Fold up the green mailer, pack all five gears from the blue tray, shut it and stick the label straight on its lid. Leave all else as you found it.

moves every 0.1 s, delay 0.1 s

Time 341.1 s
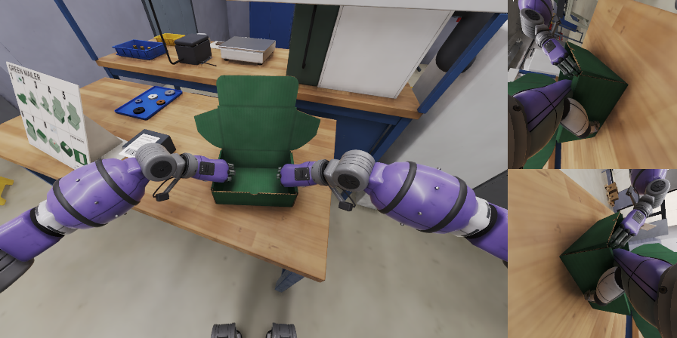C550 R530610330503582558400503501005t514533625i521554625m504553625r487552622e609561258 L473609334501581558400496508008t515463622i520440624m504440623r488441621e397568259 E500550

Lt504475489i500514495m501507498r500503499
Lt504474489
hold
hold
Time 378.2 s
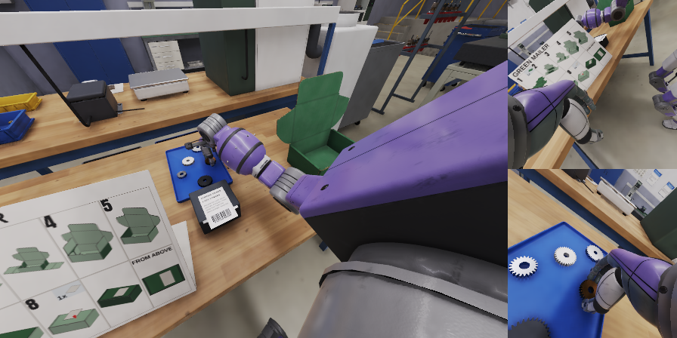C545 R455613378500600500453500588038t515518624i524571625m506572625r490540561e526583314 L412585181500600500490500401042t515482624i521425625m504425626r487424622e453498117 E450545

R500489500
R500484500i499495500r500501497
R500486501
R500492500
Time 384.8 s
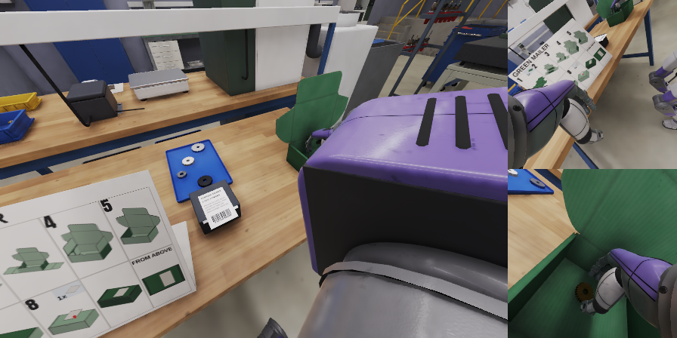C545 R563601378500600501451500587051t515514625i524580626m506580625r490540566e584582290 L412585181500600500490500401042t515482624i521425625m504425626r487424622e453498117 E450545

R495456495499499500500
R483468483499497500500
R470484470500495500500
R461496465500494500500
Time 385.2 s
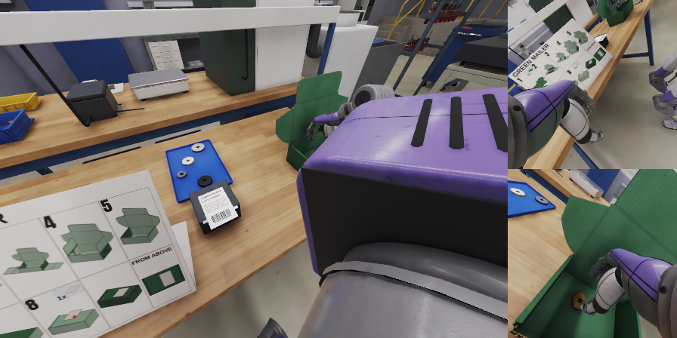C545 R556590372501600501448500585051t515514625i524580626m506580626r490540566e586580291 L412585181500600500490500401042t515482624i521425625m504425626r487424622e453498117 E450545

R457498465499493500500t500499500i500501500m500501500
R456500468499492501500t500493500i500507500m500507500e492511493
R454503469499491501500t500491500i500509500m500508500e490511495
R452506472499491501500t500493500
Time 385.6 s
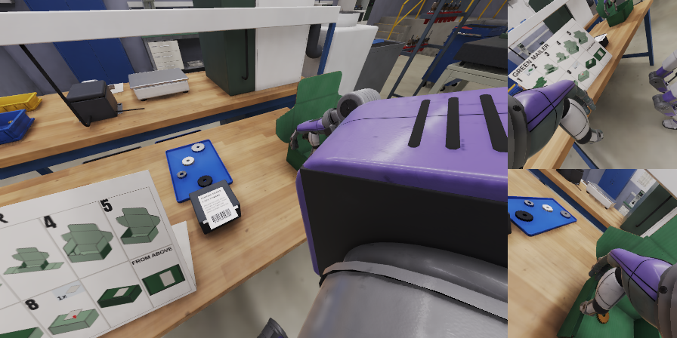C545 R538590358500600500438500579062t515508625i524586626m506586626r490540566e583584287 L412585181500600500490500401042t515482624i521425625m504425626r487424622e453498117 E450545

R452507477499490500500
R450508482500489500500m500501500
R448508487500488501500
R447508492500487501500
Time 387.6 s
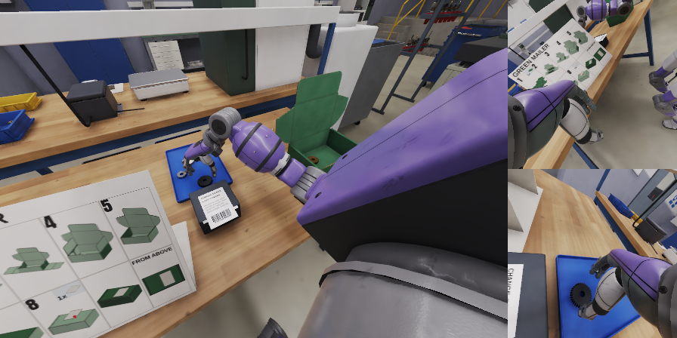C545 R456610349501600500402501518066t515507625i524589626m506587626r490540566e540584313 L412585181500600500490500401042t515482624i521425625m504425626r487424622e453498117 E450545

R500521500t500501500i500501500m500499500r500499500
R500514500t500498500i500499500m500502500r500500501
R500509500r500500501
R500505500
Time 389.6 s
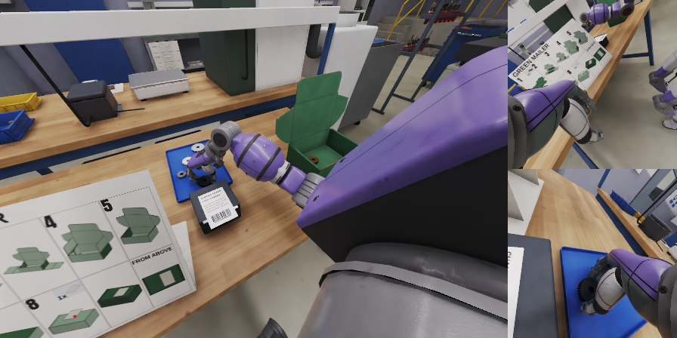C545 R455614350500600500402500518049t515512624i524576625m506576625r490540564e540586312 L412585181500600500490500401042t515482624i521425625m504425626r487424622e453498117 E450545

R501500500r500500497
R501497500t501512499m500494499r500500497
R501494500r500500497
R500489500
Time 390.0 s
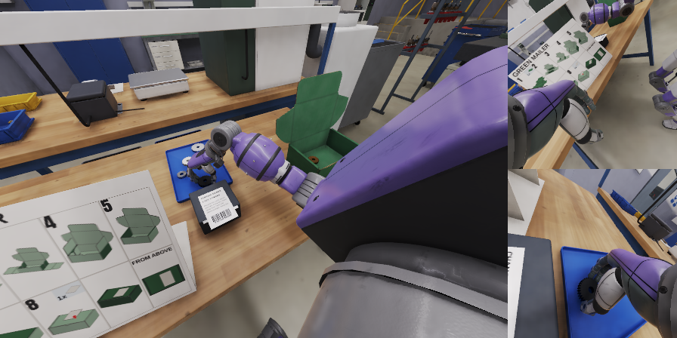C545 R456612349500600500402500518048t515513624i524576625m506576625r490540561e540586312 L412585181500600500490500401042t515482624i521425625m504425626r487424622e453498117 E450545

R500484500t500511499i500495500r500501497
R499485500
hold
Rr500501498
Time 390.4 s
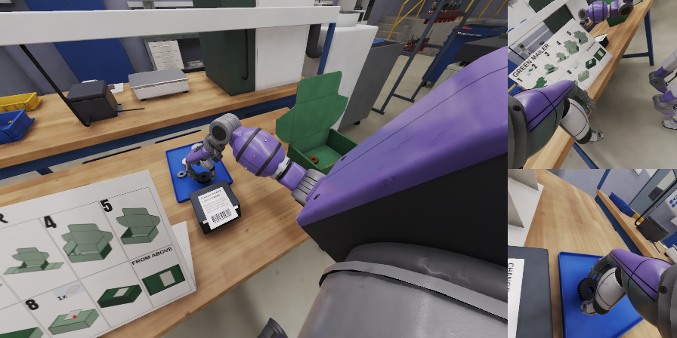C545 R455608349500600500402500518048t515513624i524576626m506576625r490541558e540584313 L412585181500600500490500401042t515482624i521425625m504425626r487424622e453498117 E450545

hold
hold
R500490500r500501499
R503481500500501500500
R515481502500504500500
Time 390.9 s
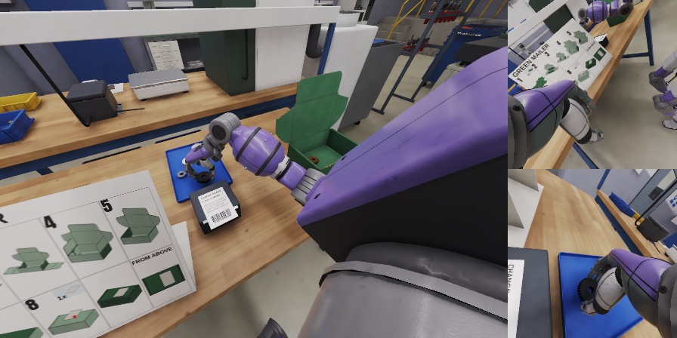C545 R456604349500600500402500519048t515513624i524575626m506576625r490543556e540583314 L412585181500600500490500401042t515482624i521425625m504425626r487424622e453498117 E450545

R530487504500508500500
R543491505500511500500
R549492505500512500500e540501490
R552492504500512500500e540500487
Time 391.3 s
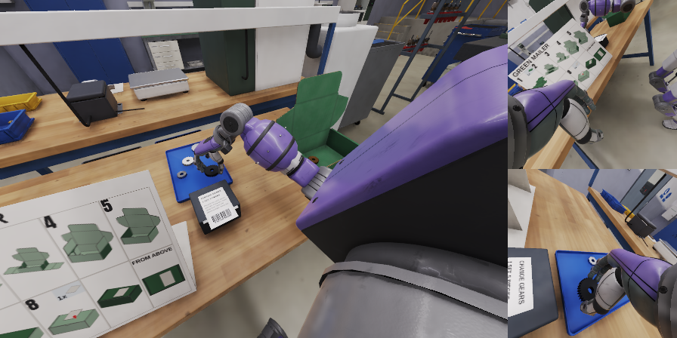C545 R472600351500600500405500532048t515513624i524575626m506576625r490543556e553583312 L412585181500600500490500401042t515482624i521425625m504425626r487424622e453498117 E450545

R553492503500512499500e540499485
R553491502499512499500e538498482
R552491500499511499500
R552491499500511499500
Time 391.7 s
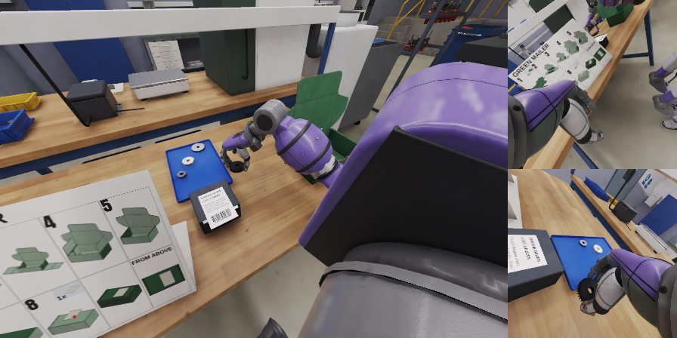C545 R491596352499600500411500546048t515513624i524575626m506576625r490543556e569583305 L412585181500600500490500401042t515482624i521425625m504425626r487424622e453498117 E450545

R553492499500511499500
R551492501499510500500
R552492503499510499500
R552492506500510499500
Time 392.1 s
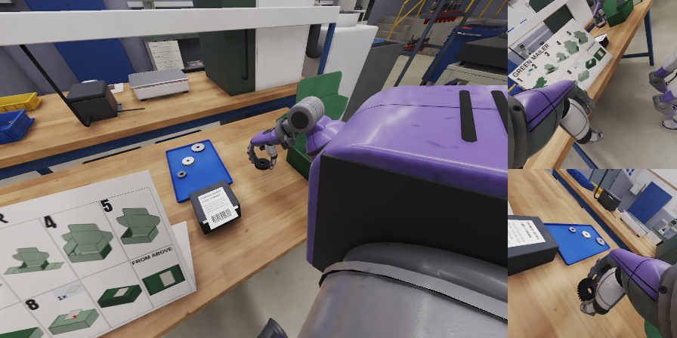C545 R516592352500600500421500561048t515513624i524575626m506576625r490543556e580583294 L412585181500600500490500401042t515482624i521425625m504425626r487424622e453498117 E450545

R551492510500510499500e511501484
R550494516499509499500
R548495521499509500500
R547496525500509500500
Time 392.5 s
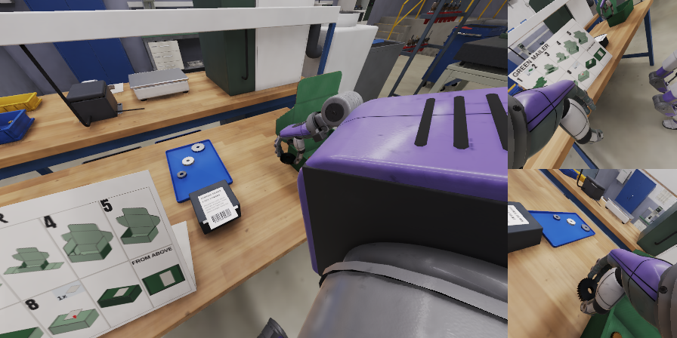C545 R535589357500600500428500570048t515513624i524575626m506576625r490543556e584582289 L412585181500600500490500401042t515482624i521425625m504425626r487424622e453498117 E450545

R545498526500508499500
R544499527500508499500
R544500529500508499500
R544500530501508499500
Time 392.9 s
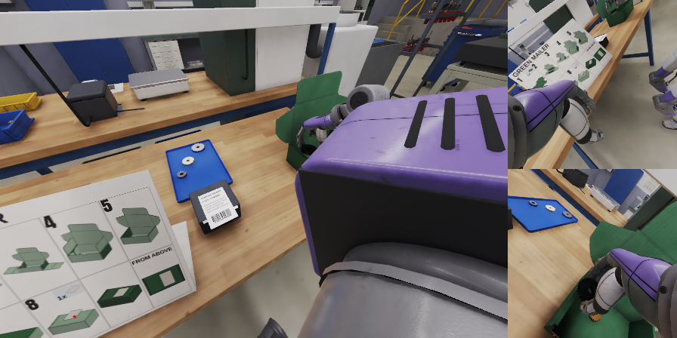C545 R554589368500600499437500578048t515513624i524575626m506576625r490543556e587578291 L412585181500600500490500401042t515482624i521425625m504425626r487424622e453498117 E450545

R544501530501507499500
R543501529500507500500
R543501530500507500500
R540504528501506499500
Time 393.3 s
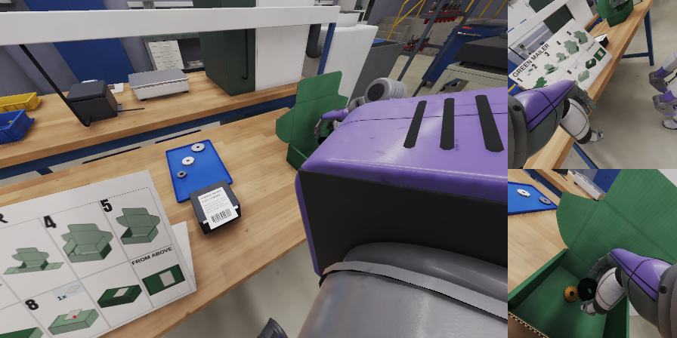C545 R572589381499600499446500584048t515513624i524575626m506576625r490543556e589572298 L412585181500600500490500401042t515482624i521425625m504425626r487424622e453498117 E450545

R533512523501505499500
R520528514
R506542505
R500545500
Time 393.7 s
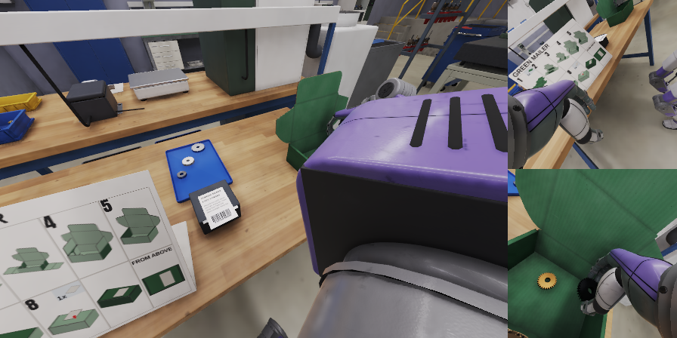C545 R584597389499600500451500587048t514513624i524575626m506576625r490543556e588571300 L412585181500600500490500401042t515482624i521425625m504425626r487424622e453498117 E450545

R499537499
R499526500
R500517500
R500508499
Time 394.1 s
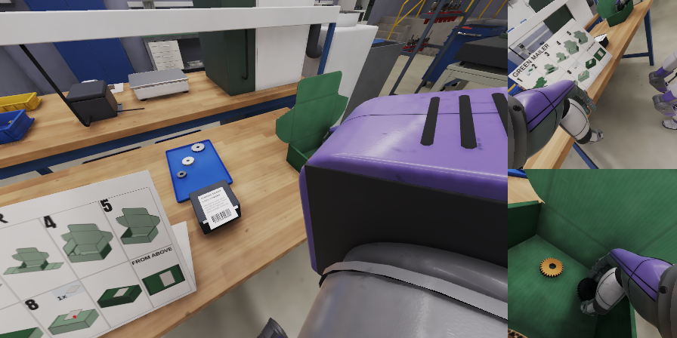C545 R584612389500600500451500587048t514513624i524575626m506576625r490543556e586575298 L412585181500600500490500401042t515482624i521425625m504425626r487424622e453498117 E450545

hold
hold
hold
R500501500t501508499i499497499m500495499
R500502500t500503500i500499500m500498500
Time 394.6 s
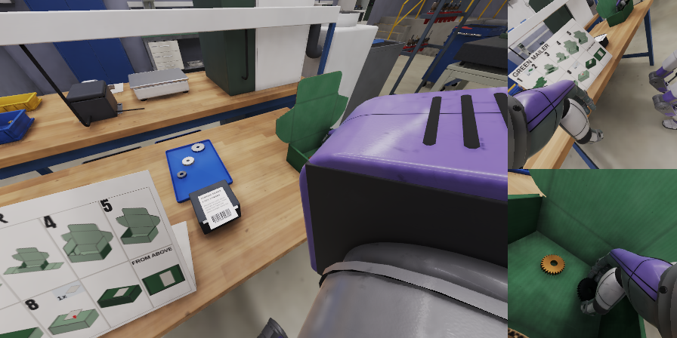C545 R584613389500600500451500587048t515513624i524576626m506576625r490543556e585575298 L412585181500600500490500401042t515482624i521425625m504425626r487424622e453498117 E450545

Rt500499500i500501500m500501500
R500499500t500499500i500501500m500501500
R500497500t500498500i500502500m500502500
R500497500t500498500i500503500m500503500
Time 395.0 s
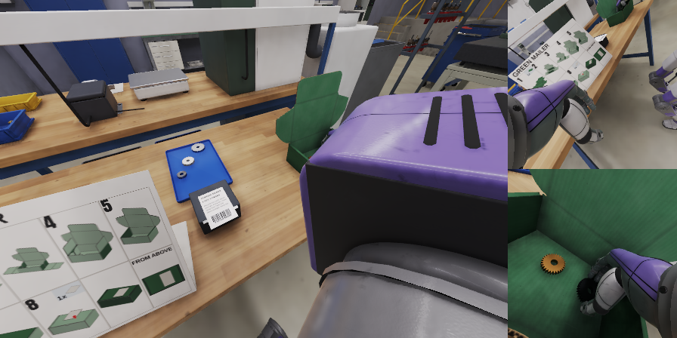C545 R584613389500600500451500587051t514511624i524577626m506578626r490543556e585575298 L412585181500600500490500401042t515482624i521425625m504425626r487424622e453498117 E450545

Rt500495500i500507500m500506500r500499502
Rt500498500r500499505
R500500500t501500500r500499505
Rr500499506
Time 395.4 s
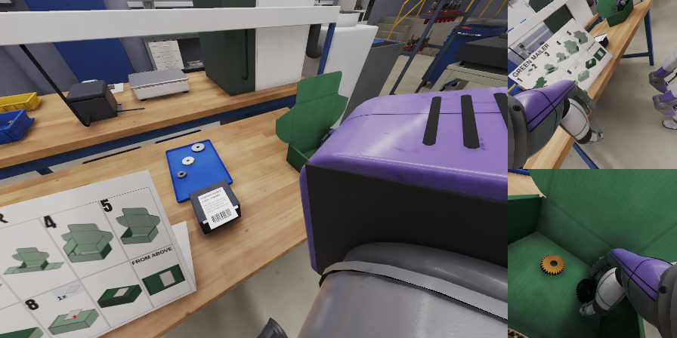C545 R584613389500600500451500587060t514508624i524583626m506583626r490542559e586575298 L412585181500600500490500401042t515482624i521425625m504425626r487424622e453498117 E450545

R500499500r500499505
R500494500t500501500i499500500r500499504
R500487500
R500475500
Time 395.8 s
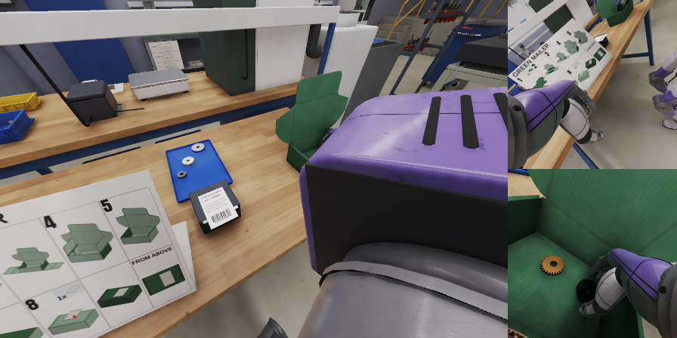C545 R584611389500600500451500587059t515509624i524584626m506584626r490540565e586574298 L412585181500600500490500401042t515482624i521425625m504425626r487424622e453498117 E450545

R499464500
R497458498
R492458494
R477472484499498500500
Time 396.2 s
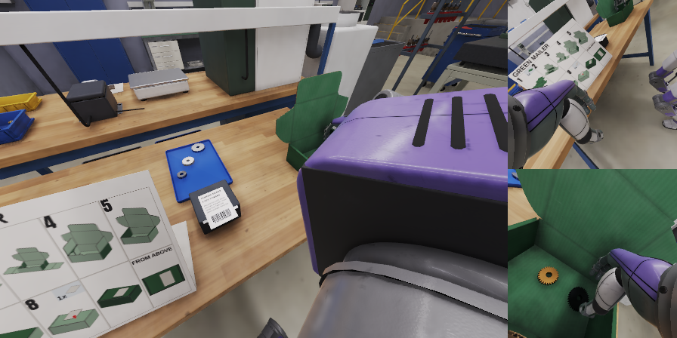C545 R582594388500600500451500587059t515510624i523584626m506584626r490540566e589570299 L412585181500600500490500401042t515482624i521425625m504425626r487424622e453498117 E450545

R463487474
R456498469499497500500e494522482
R455500468500497500500
R454499469500496501500
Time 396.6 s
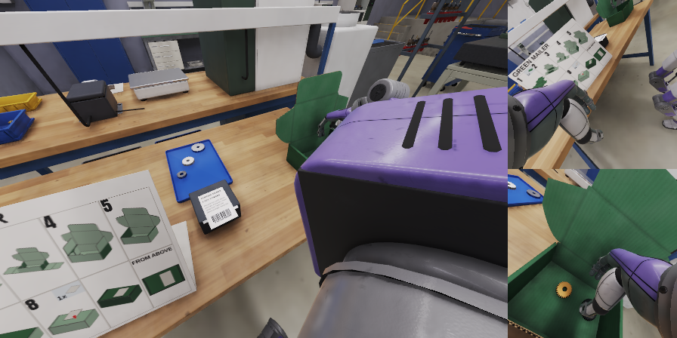C545 R567590377501600500448500585059t515510624i523584626m506584626r490540566e587577293 L412585181500600500490500401042t515482624i521425625m504425626r487424622e453498117 E450545

R454500469499496501500
R452500469499496501500
R452501470499496501500t500498500i500502500m500503500
R452502473499496501500
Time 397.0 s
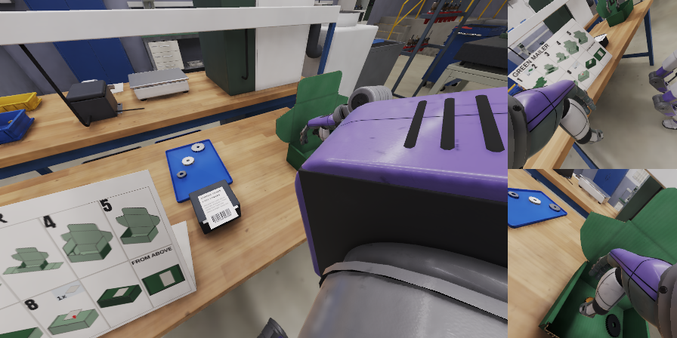C545 R546589363501600501443500582060t515509624i523584626m506584626r490540566e585582288 L412585181500600500490500401042t515482624i521425625m504425626r487424622e453498117 E450545

R451503475499495501500t500498500
R450504478500495500500
R449505483500495500500e486505510
R447506490499494501500
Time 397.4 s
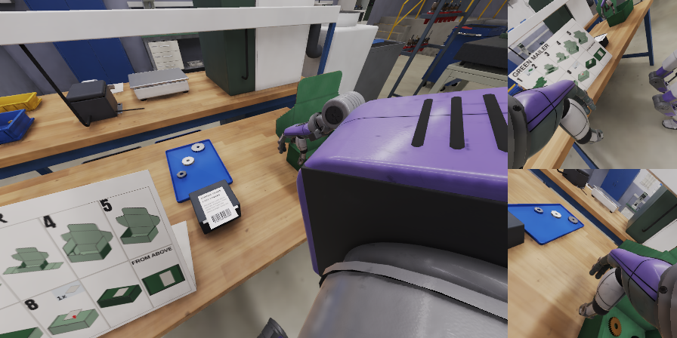C545 R524591354501600501438500578063t515508624i523586626m506586626r490540566e581584290 L412585181500600500490500401042t515482624i521425625m504425626r487424622e453498117 E450545

R445506497499494501500
R446506504500494501500
R447506509500494501500
R447507512500494501500
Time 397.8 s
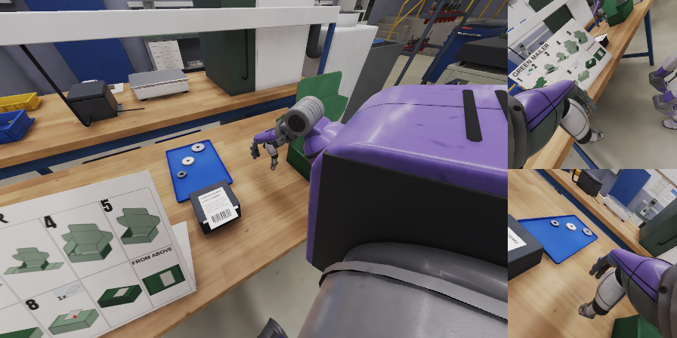C545 R501594354501600499431501572063t515508624i523586626m506587626r490540566e571583302 L412585181500600500490500401042t515482624i521425625m504425626r487424622e453498117 E450545

R448506513500494501500e464499525
R447506515500494501500e458500523
R447506516501494501500
R447507517501494501500
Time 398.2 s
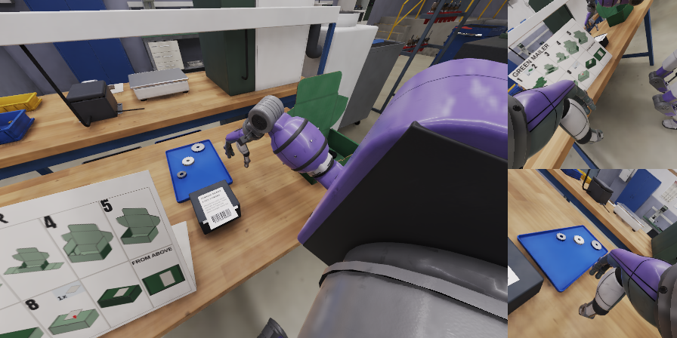C545 R479596360501600499425501566063t515508624i523586626m506587626r490540566e555582313 L412585181500600500490500401042t515482624i521425625m504425626r487424622e453498117 E450545

R447507517501494501500
R448507518500494501500
R447506519500493501500
R448506519501493501500
